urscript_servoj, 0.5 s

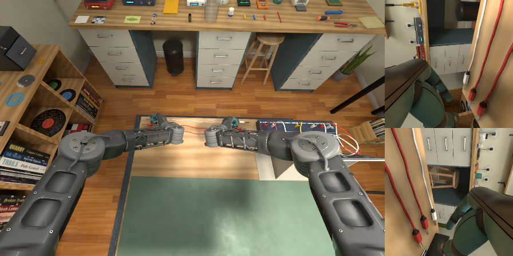R joints 68 18 -119 72 24 -87 67, 570 -240 78, -2 -81 -59, 100 -1 -3, 11, tips 15 28 125, 15 65 125, 7 44 74, -10 40 66. L joints 67 13 -119 65 23 -84 65, 593 221 75, 1 81 -59, -100 2 1, 12, tips 15 -28 124, 15 -66 126, 6 -43 74, -10 -40 66. Torso joints 516. Base. Head 0 65. Camera 221 0 838, 42 0 -91, 0 -100 0
servoj([1.1858, 0.3067, -2.0783, 1.2588, 0.4108, -1.5205, 1.1667]) # right
rq_move(225) # right
set_thumb([0.015, 0.028, 0.125]) # right
set_index([0.015, 0.065, 0.125]) # right
set_middle([0.007, 0.044, 0.074]) # right
set_ring([-0.010, 0.040, 0.066]) # right
servoj([1.1663, 0.2292, -2.0721, 1.1354, 0.3972, -1.4703, 1.1364]) # left
rq_move(224) # left
set_thumb([0.015, -0.028, 0.124]) # left
set_index([0.015, -0.066, 0.126]) # left
set_middle([0.006, -0.043, 0.074]) # left
set_ring([-0.010, -0.040, 0.066]) # left
set_torso([0.516])
set_base([0.000, 0.000, 0.0000])
set_head([-0.0010, 1.1357])

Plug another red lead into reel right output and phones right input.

servoj([1.1326, 0.2404, -2.0996, 1.1402, 0.3873, -1.5412, 1.1763]) # right
set_middle([0.007, 0.044, 0.075]) # right
servoj([1.0926, 0.1728, -2.0482, 1.0201, 0.3374, -1.4925, 1.0940]) # left
set_thumb([0.015, -0.027, 0.124]) # left
set_index([0.015, -0.065, 0.126]) # left
set_middle([0.006, -0.044, 0.073]) # left
set_ring([-0.010, -0.041, 0.065]) # left
set_torso([0.515])
set_head([0.0013, 1.1350])
